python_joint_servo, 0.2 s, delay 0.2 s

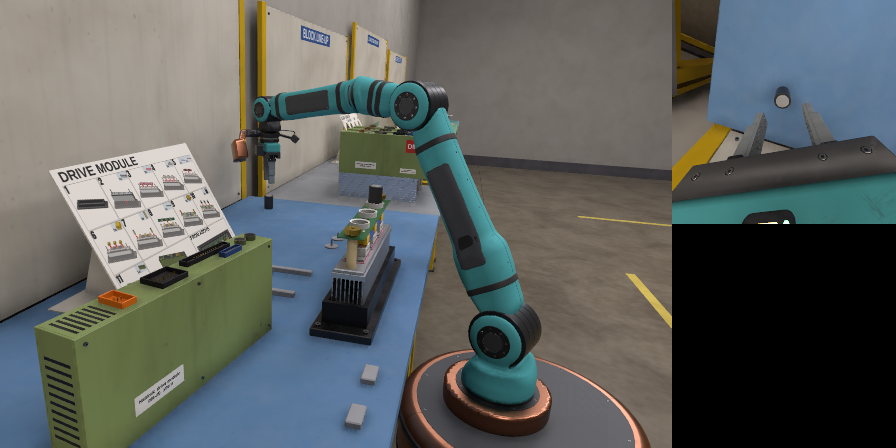R joints 30 25 75 0 80 -62, 795 -418 106, 0 0 -100, -53 85 0, 50. Camera 298 1130 433, 16 -95 -28, -98 -18 4
arm.servo_j([0.517, 0.435, 1.301, 0.000, 1.400, -1.076])
arm.gripper.move(0.050)

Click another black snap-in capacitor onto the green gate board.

arm.servo_j([0.520, 0.446, 1.317, 0.001, 1.374, -1.130])
